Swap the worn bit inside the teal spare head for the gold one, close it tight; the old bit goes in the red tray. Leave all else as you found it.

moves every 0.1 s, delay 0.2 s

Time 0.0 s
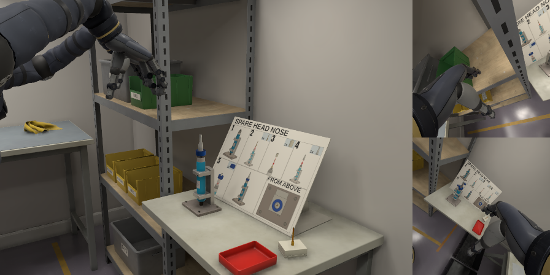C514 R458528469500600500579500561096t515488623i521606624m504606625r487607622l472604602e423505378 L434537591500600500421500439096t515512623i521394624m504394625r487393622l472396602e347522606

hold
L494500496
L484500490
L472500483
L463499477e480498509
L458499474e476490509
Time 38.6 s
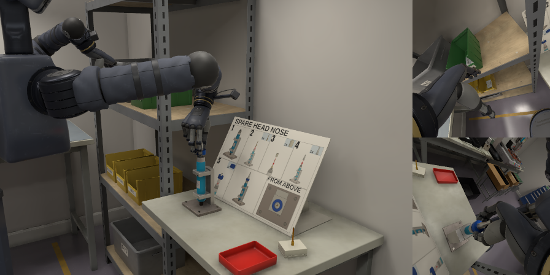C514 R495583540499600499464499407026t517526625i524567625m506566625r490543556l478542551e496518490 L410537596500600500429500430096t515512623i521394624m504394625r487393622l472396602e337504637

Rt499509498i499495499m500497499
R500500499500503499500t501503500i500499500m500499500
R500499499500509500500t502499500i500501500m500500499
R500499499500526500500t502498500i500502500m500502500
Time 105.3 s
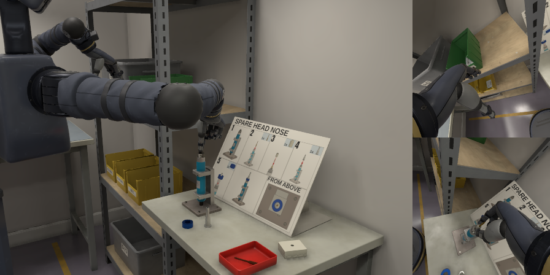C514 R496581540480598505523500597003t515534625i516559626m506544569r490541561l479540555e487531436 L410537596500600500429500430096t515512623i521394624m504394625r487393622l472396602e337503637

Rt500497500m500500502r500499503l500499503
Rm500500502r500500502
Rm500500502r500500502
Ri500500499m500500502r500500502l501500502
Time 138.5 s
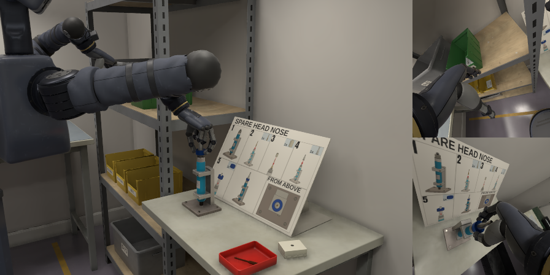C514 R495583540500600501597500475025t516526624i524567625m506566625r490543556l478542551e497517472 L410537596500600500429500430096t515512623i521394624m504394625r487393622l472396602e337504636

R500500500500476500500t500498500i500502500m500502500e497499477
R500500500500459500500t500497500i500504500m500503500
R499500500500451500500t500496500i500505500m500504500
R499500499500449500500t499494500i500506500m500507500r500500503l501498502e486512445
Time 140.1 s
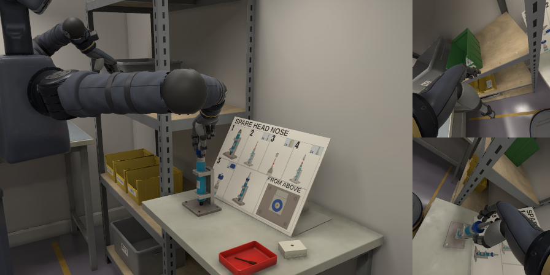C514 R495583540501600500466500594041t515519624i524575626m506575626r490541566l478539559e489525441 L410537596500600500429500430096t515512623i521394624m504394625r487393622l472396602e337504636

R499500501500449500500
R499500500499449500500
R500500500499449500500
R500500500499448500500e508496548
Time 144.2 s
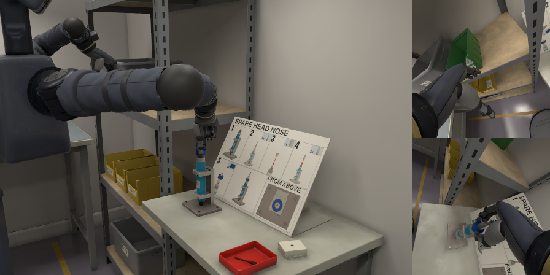C514 R495583540500600500508500600026t514526624i524567625m506566625r490543556l478542550e487522438 L410537596500600500429500430096t515512623i521394624m504394625r487393622l472396602e337504637

R499499500499539499500
R499499500500542499500
R499500500500544499500
R499499501499549499500e518485545
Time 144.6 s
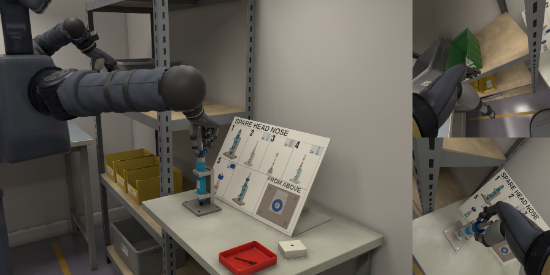C514 R495583540499600500561500580026t514526624i524567625m506566625r490543556l478542550e488523439 L410537596500600500429500430096t515512623i521394624m504394625r487393622l472396602e337504637

R499499501499554499500
R499499501499556499500e515486562
R499499501499553499500
R499499501498535499500
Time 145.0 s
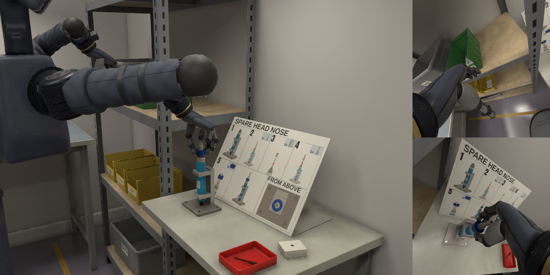C514 R495583540499600501599501517026t514526624i524567625m506566625r490543556l478542550e494518456 L410537596500600500429500430096t515512623i521394624m504394625r487393622l472396602e337504636

hold
R499499500499502499500t504514497
hold
R500499501
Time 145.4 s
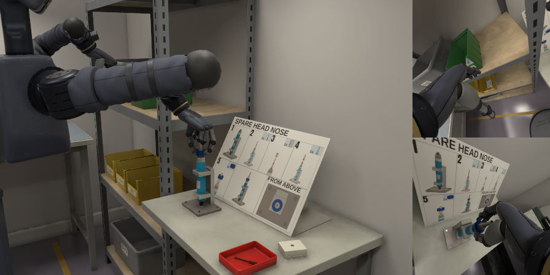C514 R495583540500600501597500475026t514526624i524567625m506566625r490543556l478542550e497516472 L410537596500600500429500430096t515512623i521394624m504394625r487393622l472396602e337504636

Rt502512497i499494498m500495498
R500499501500498500500t501505499i500498499m500498499
R500500501500494500500t500499500i500501500m500501500
R500500500500478500500t500498500i500502500m500502500e497498479
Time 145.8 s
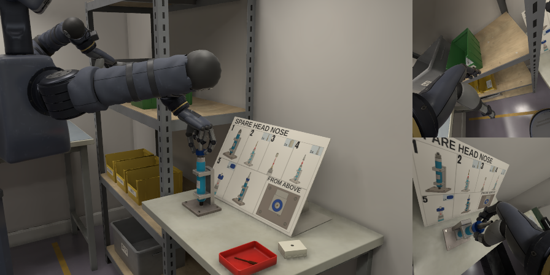C514 R495583540501600500597499475026t515526624i524567625m506566625r490543556l478542550e497516473 L410537596500600500429500430096t515512623i521394624m504394625r487393622l472396602e337504636

R500500500500460500500t500497500i500503500m500503500
R499500499500451500500t500496500i500504500m500504500
R499500499500449500500t500494500i500506500m500507500r500499502l500499501
R500500499500450500500t500497500m500505500r500498506l501498505e484512448
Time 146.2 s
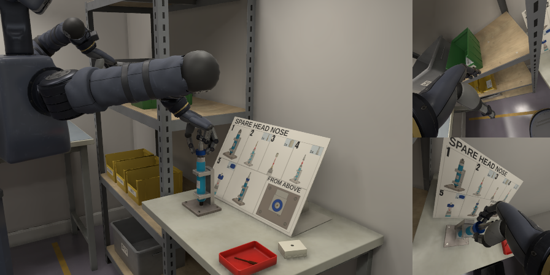C514 R495583541500600500599500517032t515523624i524570625m506569626r490543556l478542550e496517464 L410537597500600500429500429096t515512623i521394624m504394625r487393622l472396602e337504636

R500500500501451500500r500498504l501498507
R500499500501455500500r500497504l500499504
R501500500501459500500r500499505
R501500500501461500500l500500502
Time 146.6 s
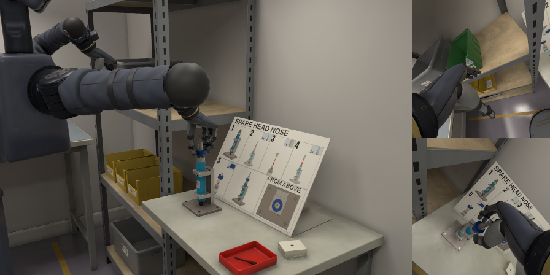C514 R495583540500600500562500578041t515519624i524575625m506575626r490541560l479540556e490522443 L410537596500600500429500429096t515512623i521394624m504394625r487393622l472396602e337503637

R501500500500463501500
R500500500500464501500r500500502
R500500500500463500500r500500501
R500500500500460500500l501499501e508505514
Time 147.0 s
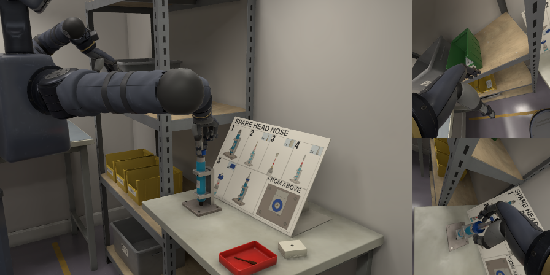C514 R495583540500600500510500599041t515519624i524575625m506575626r490540565l478540558e487524437 L410537596500600500429500429096t515512623i521394624m504394625r487393622l472396602e337503637

R500500500500457500500
R500500500500454500500
R500499501500451500500
R499500501500449500500
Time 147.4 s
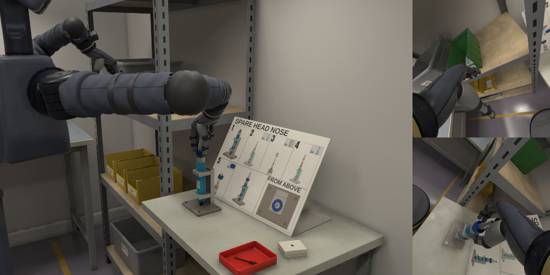C514 R495583540501600500452501588041t515519624i524575625m506575626r490540566l479539559e490526443 L410537596500600500429500430096t515512623i521394624m504394625r487393622l472396602e337504636

R499500501500448500500e513500544
R500500500500448500500
R500500500499449500500e508495548
R500501500499449499500e505492546
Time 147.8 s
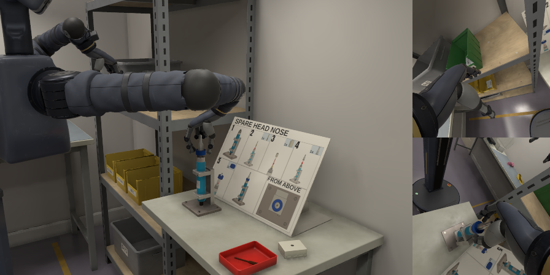C514 R495583540500600501405500531041t515519624i524575625m506575626r490540566l479539559e496526460 L410537596500600500429500429096t515512623i521394624m504394625r487393622l472396602e337504636

R500500500499449499500
R500500499499449499500e500494536
R501500499499448499500
R501500500499448498500e496483526
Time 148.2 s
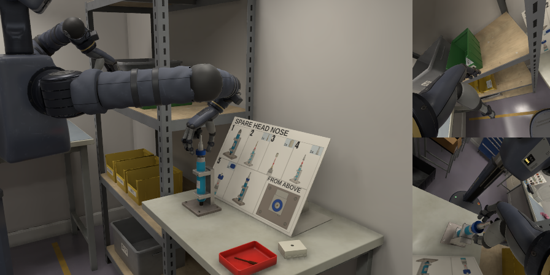C514 R495583540499600501410500457041t515519624i524575625m506575626r490540566l479539559e498524478 L410537596500600500429500429096t515512623i521394624m504394625r487393622l472396602e337503637

R500500500499451499500e495478521
R500499500499468499500
R500500499
R501501499500498499500
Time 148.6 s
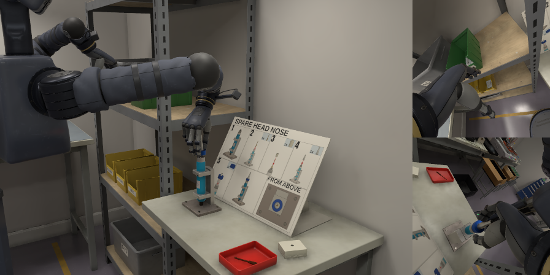C514 R495583540500600500461500408041t515519624i524575625m506575626r490540566l479539559e497518489 L410537596500600500429500430096t515512623i521394624m504394625r487393622l472396602e337504636

hold
R500500500500500500500t500503500i500497500m500496500
Rt500504500i500495500m500494500
Rt500504500i500495500
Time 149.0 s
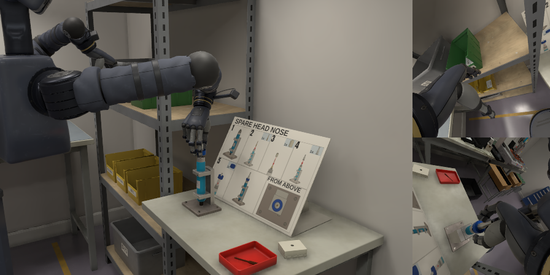C514 R495583540500600500465500406041t515519624i524575625m506575626r490540566l479539559e496518490 L410537596500600500429500430096t515512623i521394624m504394625r487393622l472396602e337504636

Rt500504500i500495500m501494500
Rt500503500i500495500m501494500
Rt500503500i500495500m500494500
Rt501500500i500499500m500498499
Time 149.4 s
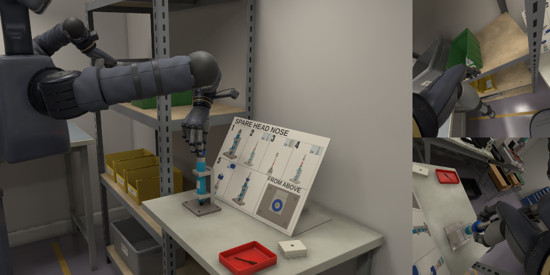C514 R495583540500600500465500406030t515524624i524569625m506568626r490540566l479539559e496518490 L410537596500600500429500430096t515512623i521394624m504394625r487393622l472396602e337504636

Rt501506499i499498499m500496498r500500499
Rt501511497i499496498m500494497r500500497l500500498
Rt501515496i499493498m499492497l501500497
R500500500500503500500t501513497r500500497
R500500500500521500500t501513497r500500497l501501498e501501496
R500500500500543500500m500492497r500500497l501500498
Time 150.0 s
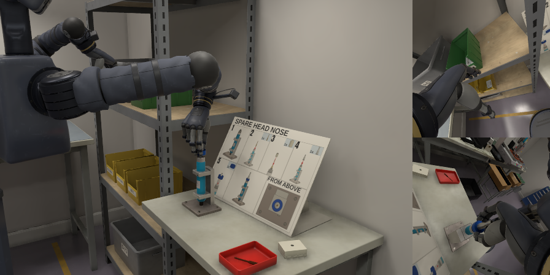C514 R495583540500600500465500406027t515525624i524567625m506567626r490540564l479539557e496518490 L410537596500600500429500430096t515512623i521394624m504394625r487393622l472396602e337504636

R501500500501554500500t502513497r500500497l500500498e503506478
R501500499501556500500r500500497l500500498
R500499499501556500500e501502464
R500499499501556500500r500501498l500501498
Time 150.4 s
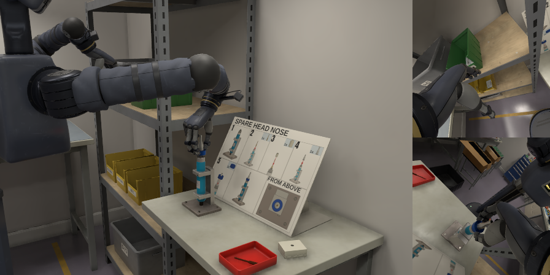C514 R495583540501600500423500436026t514526624i524567625m506566625r490540561l479539555e497519485 L410537596500600500429500430096t515512623i521394624m504394625r487393622l472396602e337504637

R500500499501556500500e496502453
R500500499501556501500
R500499499501556500500r500501499l500501499
R499499499501556500500e485500450
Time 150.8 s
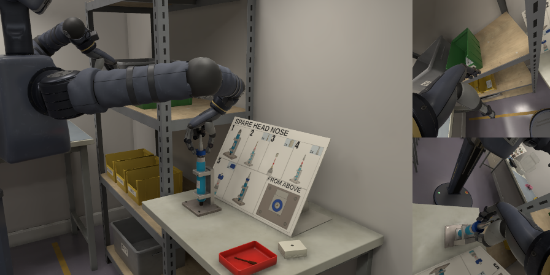C514 R495583540501600500401501514026t514525624i524567625m506566625r490540558l479540552e497520468 L410537596500600500429500430096t515512623i521394624m504394625r487393622l472396602e337504637

R499500499501552500500
R499500500501547500500r500501499
R499500500500543499500
R499500499500540499500
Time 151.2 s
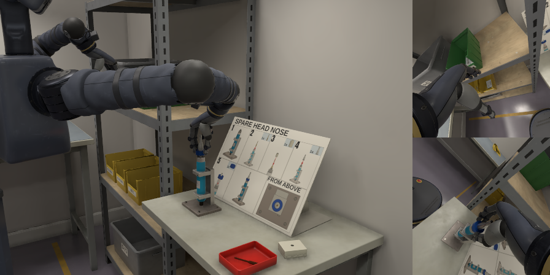C514 R495583540500600499443501582026t514525624i524567625m506566625r490541557l478541551e492521448 L410537596500600500429500430096t515512623i521394624m504394625r487393622l472396602e337504636

R499500500501537499500r499501499
R498500500501536499500
R498499500500536500500
R499500500500537500500
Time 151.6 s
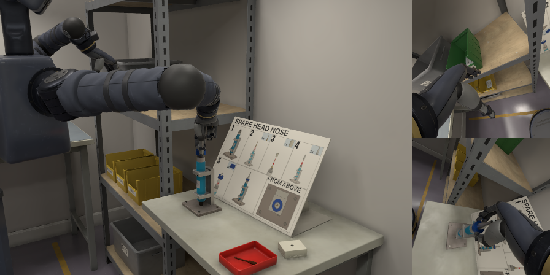C514 R496583540500600499493501600026t514525624i524567625m506566625r490542556l478541551e488522438 L410537596500600500429500430096t515512623i521394624m504394625r487393622l472396602e337504636

R499500500500539499500
R499499500500542499500
R499499501500544499500
R499499501499548499500
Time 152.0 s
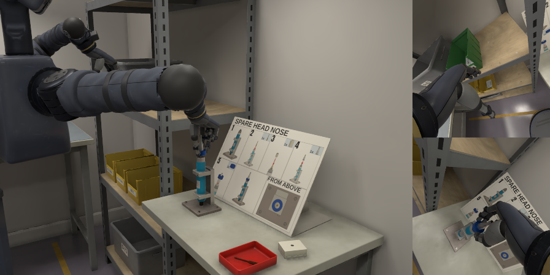C514 R495583540499600500553500585026t514526624i524566625m506566625r490542556l478541551e488522439 L410537596500600500429500430096t515512623i521394624m504394625r487393622l472396602e337504636

R499499501499553499500
R499499501499555499500
R499499501499554499500e511491559
R499499501499537499500
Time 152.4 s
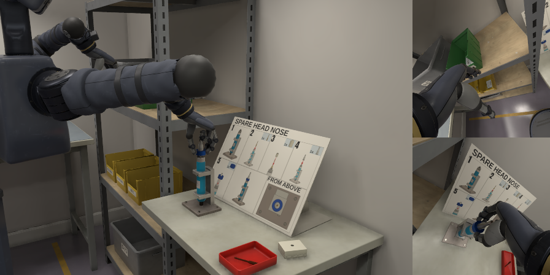C514 R495583540499600501596501529026t514526624i524566625m506566625r490542556l478541551e494518456 L410537596500600500429500430096t515512623i521394624m504394625r487393622l472396602e337504636

R499499501499516499500
Rt504513497r500501500
hold
hold
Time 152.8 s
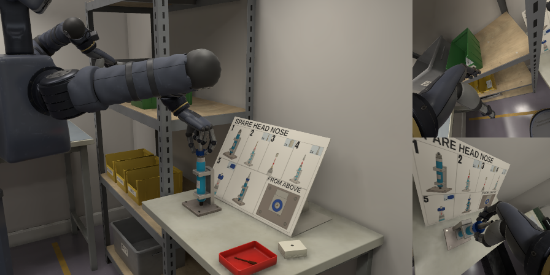C514 R495583540500600501597500475026t513526624i524566625m506567625r490542556l478541551e497516472 L410537596500600500429500430096t515512623i521394624m504394625r487393622l472396602e337504637

hold
R500499500499497500500t502508498i499496499m500495498
R500500500500492500500t500501500i500499500m500499500
R500500501500476500500t500499500i500501500m500501500
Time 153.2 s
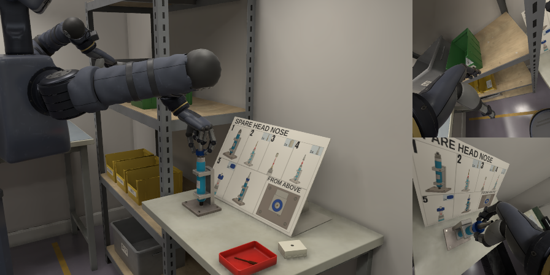C514 R495583540500600501597500475026t514526624i524566625m506567625r490543556l478541551e497516473 L410537596500600500429500430096t515512623i521394624m504394625r487393622l472396602e337504637

R500500501500459500500t500498500i500503500m500503500e494503458
R499500499500451500500t500497500i500504500m500504500
R499500499500449500500t500495500i500506500m500507500r500499501l500499501
R500500499501450500500i500505500r500500503l500499504
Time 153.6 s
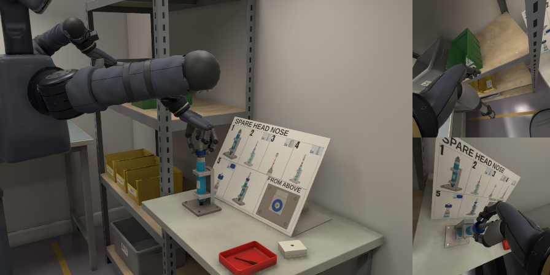C514 R495584541500600500600500509030t514524624i524568625m506568626r490543556l478541551e496517463 L410537596500600500429500429096t515512623i521394624m504394625r487393622l472396602e337504637

R500499500501451500500r500498506l500499503e483512458
R500499500501454500500r500499503l501499506
R500500500501458500500t501500500r500497504l501499504
R500501499501461500500r500498503l501499504
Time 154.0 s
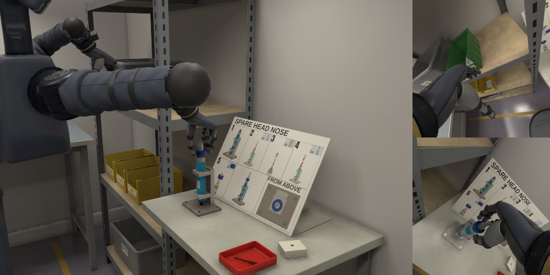C514 R495584540500600499567501574041t514519624i524574625m506575626r490542559l478540554e490522443 L410537596500600500429500430096t515512623i521394624m504394625r487393622l472396602e337504637

R501500500501463500500r500499503
R501499500500463500500r500500502
R501499501500462500500
R500500501500460500500r500501502e509508515
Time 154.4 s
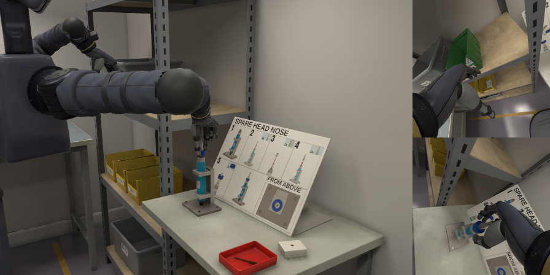C514 R495584540501600500521500598041t515519624i524574625m506575626r490539564l479539559e487524437 L410537596500600500429500429096t515512623i521394624m504394625r487393622l472396602e337503637

R500501500500457500500
R500501499500453501500
R500499500500450500500
R499500501500449500500
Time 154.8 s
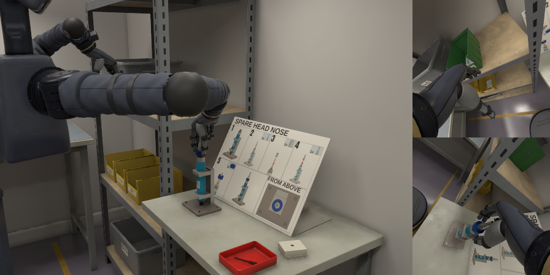C514 R495584540501600500456501590041t515519624i524574625m506575626r490540566l479539559e491526444 L410537596500600500429500429096t515512623i521394624m504394625r487393622l472396602e337504636

R499500501500448500500
R500500500499448500500
R500500500499449499500e507495545
R500500500499449499500e504490544
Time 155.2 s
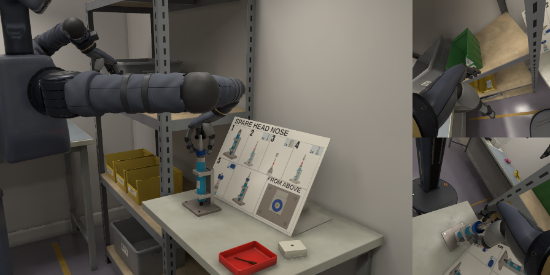C514 R495583540500600501407500536041t515519624i524574625m506575626r490540566l479539559e496527461 L410537596500600500429500429096t515512623i521394624m504394625r487393622l472396602e337504636

R500499500499449499500
R500500500499449499500e500495536
R501500500499448499500e497484531
R501500499499448498500e496477528
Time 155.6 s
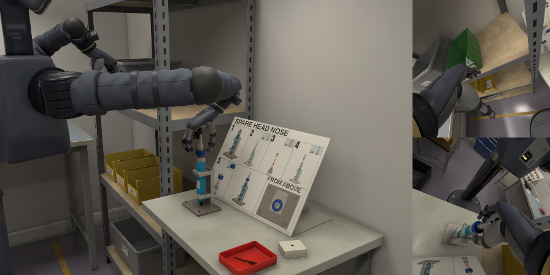C514 R495583540500600501408500462041t515519624i524574625m506575626r490540566l479539559e498526479 L410537596500600500429500430096t515512623i521394624m504394625r487393622l472396602e337504636

R501499499499454498500e496480519
R500499499499472499500
hold
R501500500
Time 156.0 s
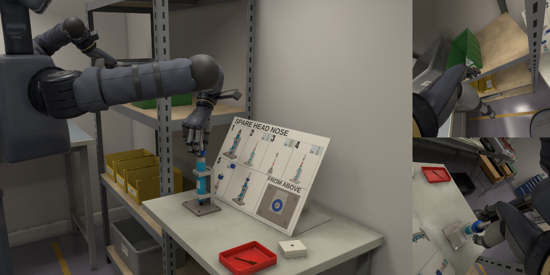C514 R495583540500600501457501410041t515519624i524574625m506575626r490540566l479539559e497518489 L410537596500600500429500430096t515512623i521394624m504394625r487393622l472396602e337503636

hold
Rt500504500i500495500m500494499
hold
Rt500504500m500495500
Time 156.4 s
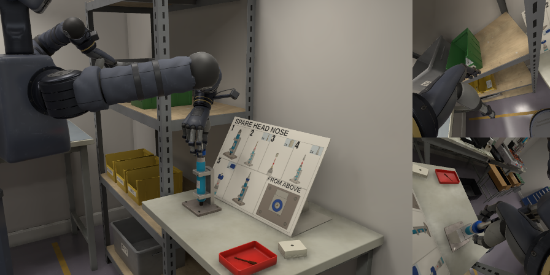C514 R495583540500600500465500406041t515519624i524574625m506575626r490540566l479539559e497518490 L410537596500600500429500430096t515512623i521394624m504394625r487393622l472396602e337504637

Rt500503500i500495500m500496500
Rt500503500m500496500
Rt500503500i500495500m500495500
Rt500504500i499501500m501500500
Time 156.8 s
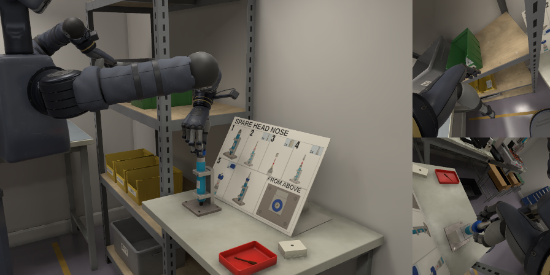C514 R495583540500600500465500406031t515523624i524569625m506569625r490540566l479539559e497518490 L410537596500600500429500430096t515512623i521394624m504394625r487393622l472396602e337504637

Rt500503499i499498499m500499499
Rt500508498i499495498m500497498r500500497l500500498
Rt501513497i499492498m500493498l501500497
R500500500501505500500m500493498r500500497
R500500500501525500500r500500497l501501497e501501493
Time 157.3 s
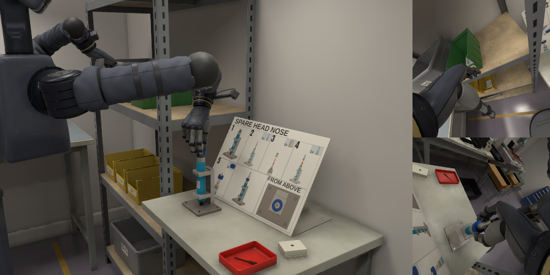C514 R495583540500600500465500406027t515526624i524567625m506567625r490540565l479539558e497518490 L410537596500600500429500430096t515512623i521394624m504394625r487393622l472396602e337504637

R500500500500545500500i499492498r500500497
R500500500500554500500r500500497l500500498e502504476
R500500500501556500500r500500497l500500498
R500500500501556500500e501505463
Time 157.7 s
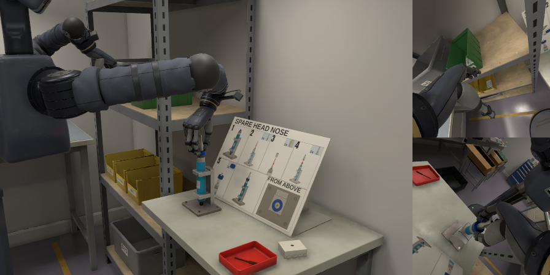C514 R495583540501600500427500431026t515526624i524567625m506566625r490540561l479540555e497519487 L410537596500600500429500430096t515512623i521394624m504394625r487393622l472396602e337504637

R500500499501556501500r500501497l500501498
R500500499501556501500e495501452
R500500500500556500500
R500500500500556500500t502513497i499493499r500501499l500501499
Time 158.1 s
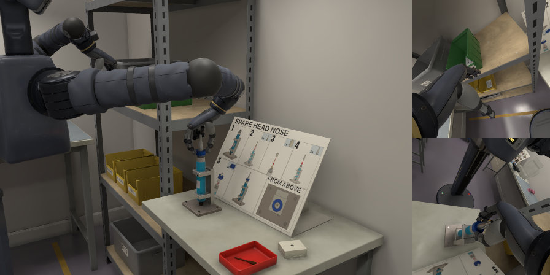C514 R495584540500600500400500508026t515526624i524566625m506566625r490541558l479540553e498521472 L410537596500600500429500430096t515512623i521394624m504394625r487393622l472396602e337504636

R500500499501555500500e485504450
R500500500501551500500
R499500500501547500500r499501499
R499500500500543500500e487499473
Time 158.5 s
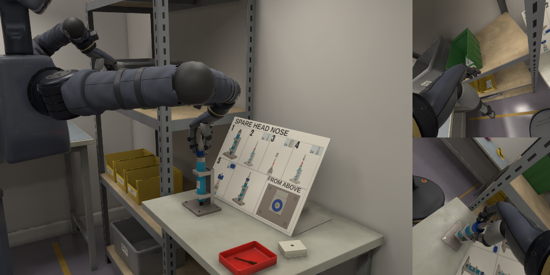C514 R495583540500600500438500579025t515526624i524566626m506566625r490542557l478541551e493522451 L410537596500600500429500430096t515512623i521394624m504394625r487393622l472396602e337504636

R499500500500539500500
R499500500500537500500
R499500500500537500500e496506491
R499500500500537500500
